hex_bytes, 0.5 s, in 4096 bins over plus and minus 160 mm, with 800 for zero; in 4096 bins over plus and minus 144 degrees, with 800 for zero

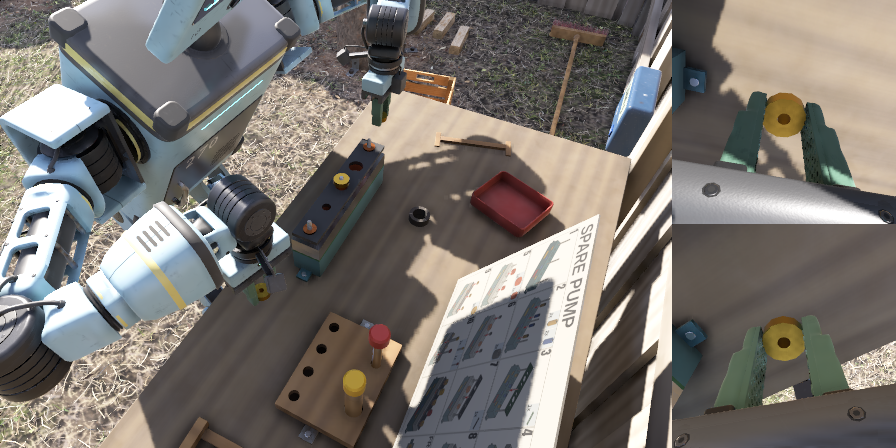R -131 709 444, 0 100 0, -71 0 -70, 27. L 91 692 882, 0 100 0, 46 0 89, 27. Base. Camera 784, -1 77 64, 100 1 0

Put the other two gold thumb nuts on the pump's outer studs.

7B25C85488028026ECFFF73040F5337FE7FF6E7FFF800800800
